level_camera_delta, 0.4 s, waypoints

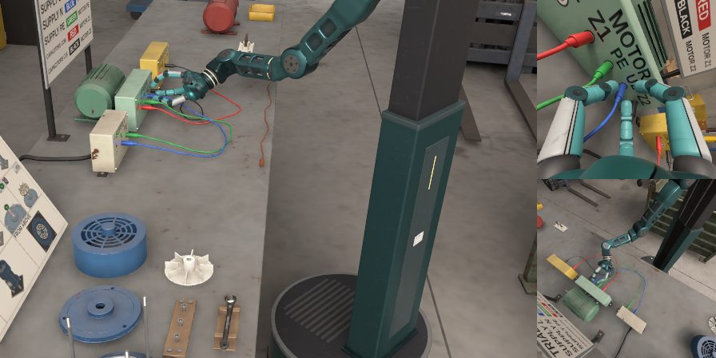R -305 749 1848, -97 25 4, -9 -49 87, 29, tips 0 -23 153, 19 11 153, -20 12 152. Base. Camera 815, 3 49 87, 100 -5 0

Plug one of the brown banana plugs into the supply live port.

R537469484500500501480t500503500i498499500m503499500 B500500500
